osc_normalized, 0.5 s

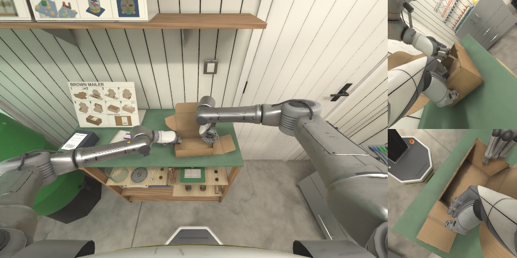R 604 -121 84, -1 -69 -72, -4 72 -69, 14, tips 16 35 134, 25 66 135, 7 66 135, -12 66 131. L 598 106 45, 35 -22 -91, -10 96 -27, 5, tips 17 -38 132, 18 -69 133, 7 -49 67, -11 -46 61. Base. Head 0 48. Camera 133 2 695, 67 0 -74, 0 -100 0

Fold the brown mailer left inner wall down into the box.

[0.000, 0.000, 0.000, 0.000, 0.000, 0.000, 0.63, 0.000, 0.000, 0.000, 0.000, 0.000, 0.000, 0.000, 0.000, 0.000, 0.000, 0.000, 0.000, 0.007, -0.011, -0.019, 0.062, 0.340, -0.068, 0.99, -0.005, 0.008, 0.010, 0.000, 0.005, -0.007, 0.000, 0.000, 0.000, 0.000, 0.000, 0.000, 0.000, 0.000, 0.000, 0.000, 0.000]
